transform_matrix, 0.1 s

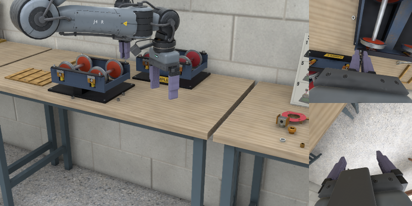R 160 -246 210, 0 0 -100, 0 -100 0, 94. L 327 342 147, 0 -1 -100, -51 86 -1, 12. Base. Camera -439 -1191 638, 47 79 -39, 86 -52 0
right matrix: 1.000 -0.004 0.001 0.160 -0.004 -1.000 0.001 -0.246 0.001 -0.001 -1.000 0.210; gripper: 0.094
left matrix: -0.862 -0.507 -0.001 0.327 -0.507 0.862 -0.008 0.342 0.005 -0.006 -1.000 0.147; gripper: 0.012
base: 0.000 0.000 0.000

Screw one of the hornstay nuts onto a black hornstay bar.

right matrix: 1.000 -0.004 0.002 0.160 -0.004 -1.000 0.001 -0.247 0.002 -0.001 -1.000 0.211
left matrix: -0.862 -0.507 -0.002 0.327 -0.507 0.862 -0.008 0.343 0.005 -0.006 -1.000 0.138; gripper: 0.009
